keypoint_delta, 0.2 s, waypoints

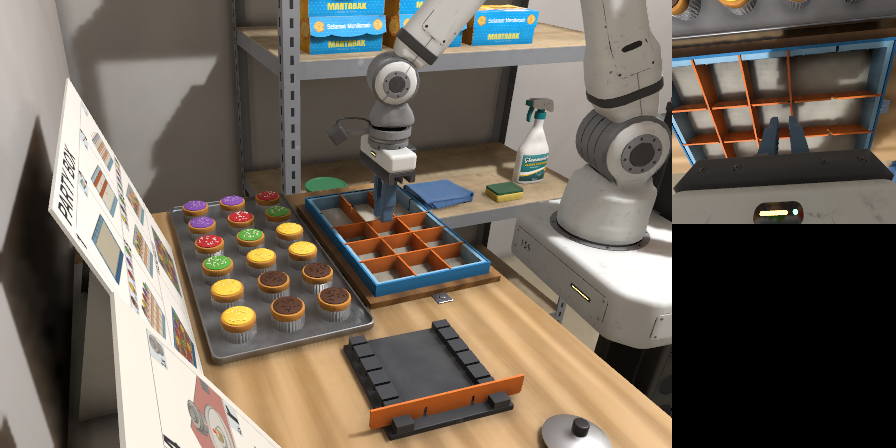R 90 419 851, 0 100 0, -37 0 93, 13. Base. Camera 1250, 1 46 89, 100 -2 0

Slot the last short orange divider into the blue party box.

R507484453499501499500501499 B500500500
